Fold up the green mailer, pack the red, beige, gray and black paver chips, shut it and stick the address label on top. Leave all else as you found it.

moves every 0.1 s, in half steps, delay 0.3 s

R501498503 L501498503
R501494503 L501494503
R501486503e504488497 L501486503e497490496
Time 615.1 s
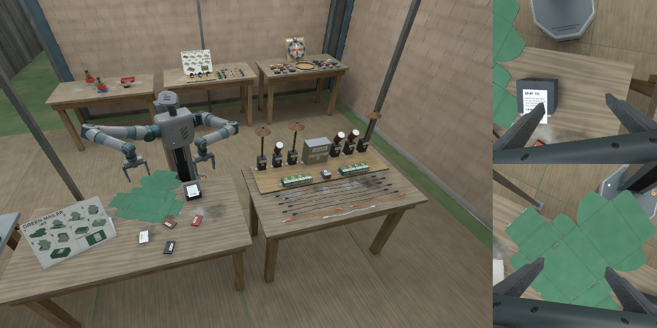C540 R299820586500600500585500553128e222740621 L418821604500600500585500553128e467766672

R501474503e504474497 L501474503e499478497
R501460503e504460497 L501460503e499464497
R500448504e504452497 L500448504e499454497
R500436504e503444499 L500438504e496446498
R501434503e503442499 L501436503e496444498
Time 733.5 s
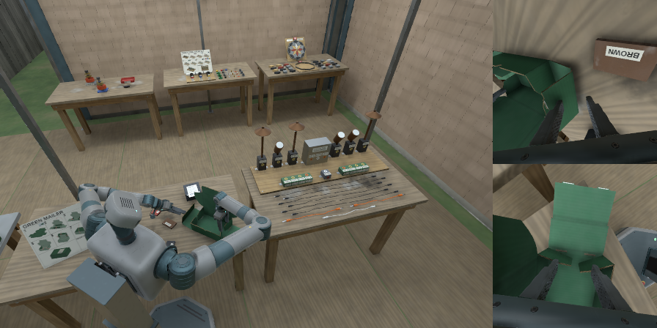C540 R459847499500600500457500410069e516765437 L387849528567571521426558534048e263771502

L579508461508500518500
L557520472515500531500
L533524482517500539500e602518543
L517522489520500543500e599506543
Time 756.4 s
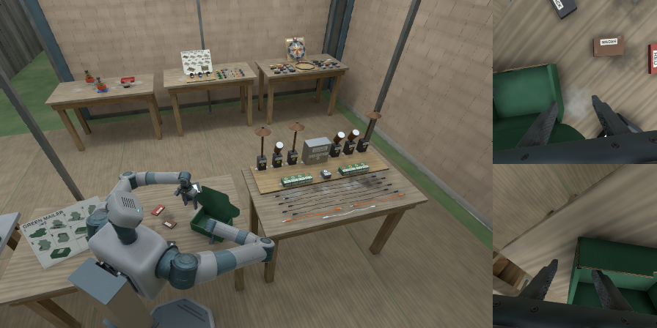C540 R461856493519588543409500541072e519785420 L398835532500600500410500544072e313768525

R547360535494428499500 L347528532
R567372548493428501500 L350528532
R577382554493430501500 L355528532500502500500
R580390558495432502500e518410476 L363526529
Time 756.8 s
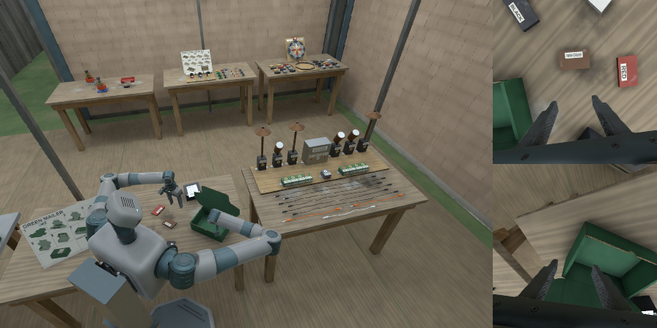C540 R461833495507589544401502512072e528766418 L371840538500600500410500544072e288766518

R583396557496432500500e509422491 L373524528
R585398558496432500500 L407516520
R587402557496432500500 L450510509
R589400558496442500500
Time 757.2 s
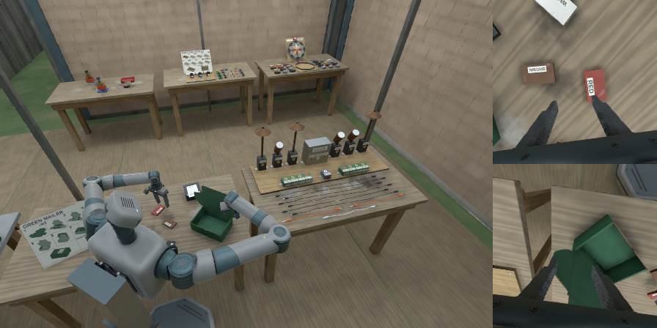C540 R472815502491591540403502475072e534747411 L348845543501600500410501544072e269763508

R587408557498460499500 L498500499501500503500
R568430542501478498500
R538460523
R513484505
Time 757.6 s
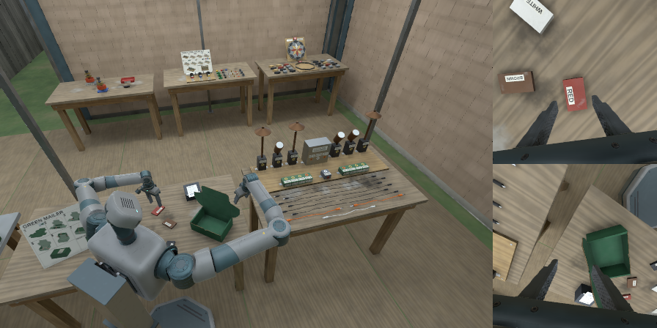C540 R487797513476592530421500439072e533738414 L333847546501600500410501544072e261762503

hold
hold
hold
hold
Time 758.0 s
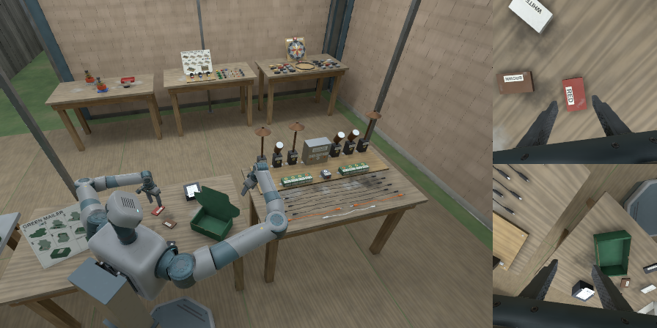C540 R498786521472592526430500428072e531735419 L333848547500600500410500545072e262762504

hold
R502500496
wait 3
R499500497 L501530498
L498560499
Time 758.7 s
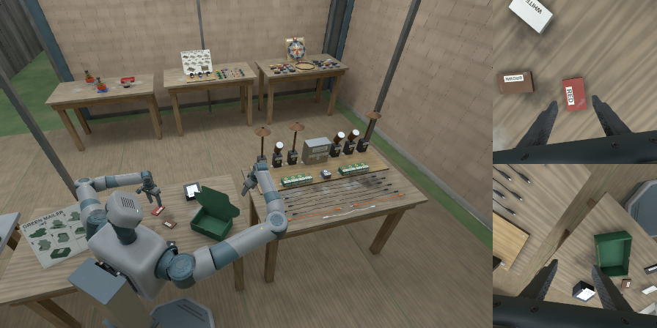C540 R498786520473593527430500429072e531735419 L333848546500600500410500544072e262762504

L497578496e518528505
L498574499e518526505
L499558497
L501542498
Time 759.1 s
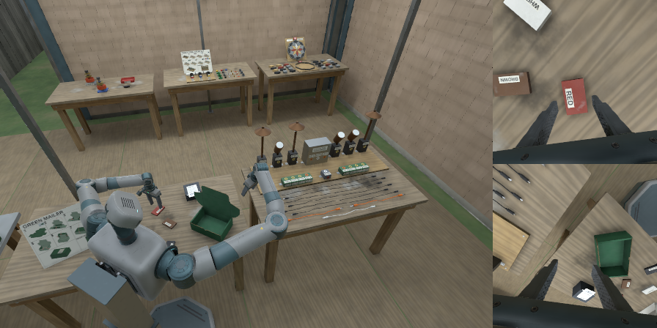C540 R498787520473593527430500429072e531735419 L333854547500600500410500544072e263763504

L501524498
hold
hold
hold
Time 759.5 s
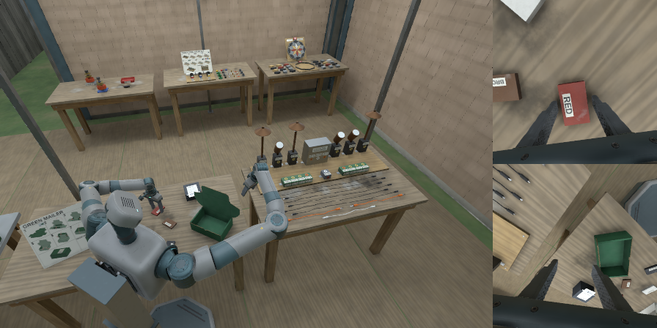C540 R498787520473593527430500429072e531735419 L333864547500600500410500544072e265767504

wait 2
L499496497500500500460
L499498497500500500460
L499498497500500500460
L501498498500500500490
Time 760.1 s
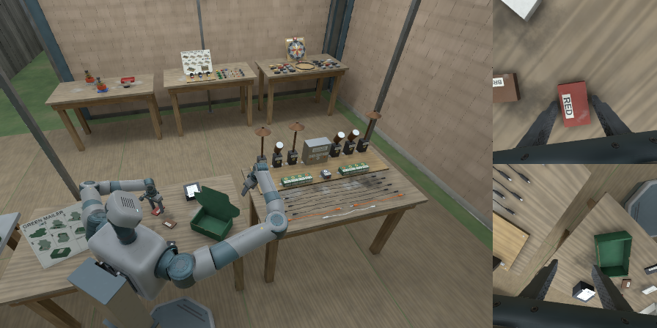C540 R498787520473593527430500429072e531735419 L333865547500600500410500544072e265768504

L501498498500500500490
L501498498500500500490
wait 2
L502492496
L507466495
L521436491
L561424481
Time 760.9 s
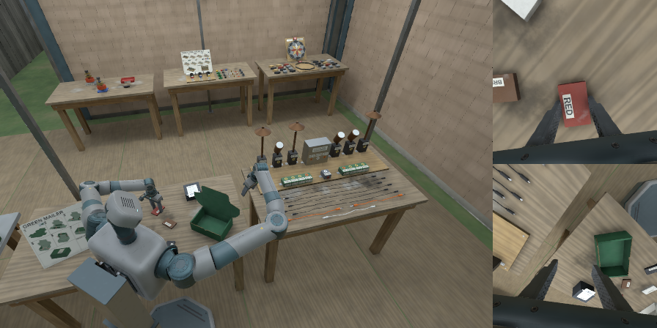C540 R498787520473593527430500429072e531735419 L333865547500600500410500544054e265768504

L602428467
L633440457e583510553
L646446455e597514556
L649450454e608510557
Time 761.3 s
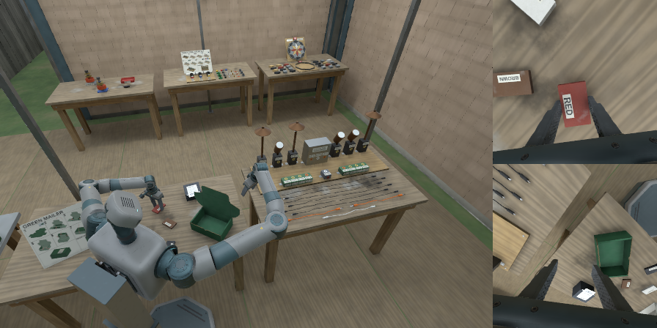C540 R498787520473593527430500429072e531735419 L339856545500600500410500544054e265766505

L647454453
L645456452
L647456453
L648458451
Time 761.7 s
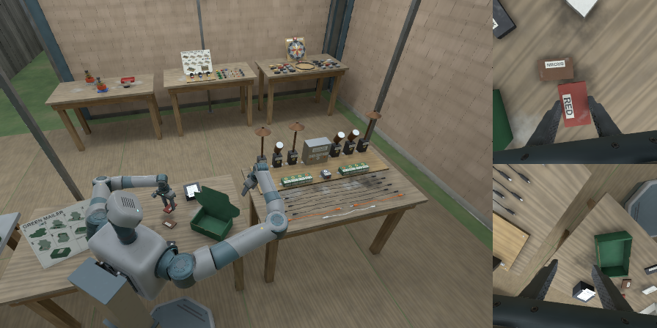C540 R498787521473593527430500429072e531735419 L364847537500600500410500544054e280768514

L650462452501498498500e645504532
L648466451
L648472451
L648484451
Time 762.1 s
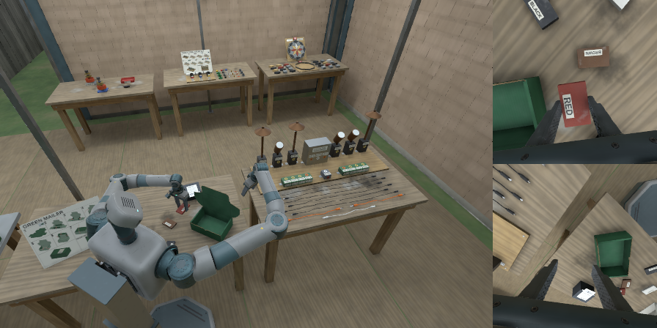C540 R498787520473593527430500429072e531735419 L390840530499600500410500544054e302770522

L642506453
L611550465
L571596475e575550475
L531620490
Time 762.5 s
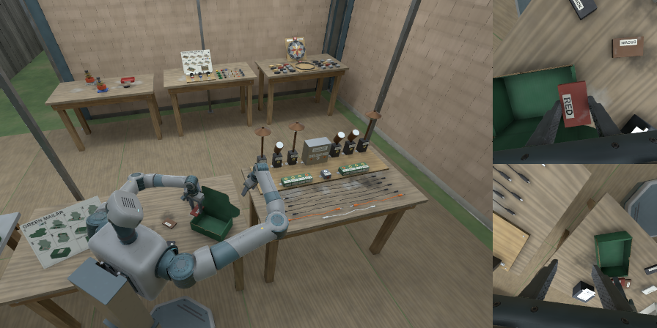C540 R499787520473593527430500429072e531735419 L416836521500600500410500544054e328771525

L507620495
L496598500
L496572500
L497538501
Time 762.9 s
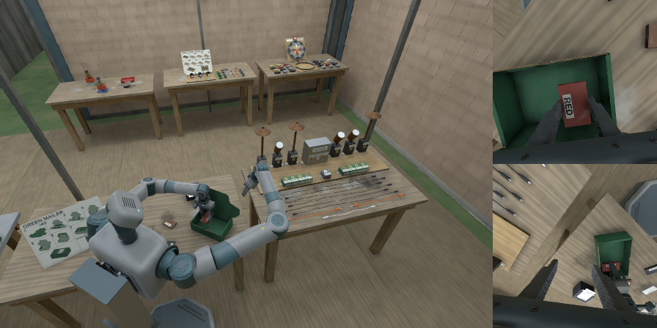C540 R499787520473592527430500429072e531735418 L429852517499600500410499544054e344778521

L498516499
hold
hold
hold
